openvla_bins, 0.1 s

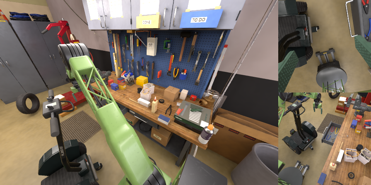R -598 53 1015, 0 84 54, 63 -42 65, 104. Camera 803, 0 -84 -54

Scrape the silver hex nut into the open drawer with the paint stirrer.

140 123 136 128 131 130 255
